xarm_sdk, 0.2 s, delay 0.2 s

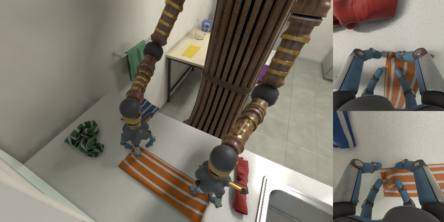R 674 -127 940, 0 0 -100, 71 71 0, 60, tips 0 -40 179, 40 0 179, 0 40 179, -39 0 179. L 642 247 937, 0 1 -100, 61 80 0, 60, tips 0 40 179, 40 0 179, 0 -40 179, -40 0 179. Camera 936 250 1701, -53 -40 -75, -61 79 0
right.set_servo_cartesian([673.6, -127.2, 940.4, 179.8, -0.1, 135.1])
right.set_gripper_position(260)
right.move_thumb(0.0, -39.9, 178.7)
right.move_index(39.7, 0.2, 178.6)
right.move_middle(0.0, 39.6, 179.0)
right.move_ring(-39.3, -0.2, 179.1)
left.set_servo_cartesian([642.2, 247.5, 937.2, 179.8, -0.2, 142.7])
left.set_gripper_position(263)
left.move_thumb(0.0, 40.3, 178.9)
left.move_index(39.7, 0.1, 179.0)
left.move_middle(-0.3, -39.8, 178.7)
left.move_ring(-40.1, 0.3, 178.7)

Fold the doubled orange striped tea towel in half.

right.set_servo_cartesian([673.3, -127.6, 947.7, 179.8, -0.1, 135.1])
right.set_gripper_position(261)
right.move_thumb(0.0, -40.0, 178.7)
right.move_index(39.9, 0.3, 178.5)
right.move_middle(0.0, 40.4, 178.9)
right.move_ring(-39.5, -0.1, 179.0)
left.set_servo_cartesian([642.2, 247.6, 944.8, 179.8, -0.2, 142.7])
left.move_thumb(0.0, 40.1, 178.8)
left.move_index(40.7, -0.5, 179.3)
left.move_middle(-0.3, -40.5, 179.3)
left.move_ring(-41.0, 0.6, 179.2)
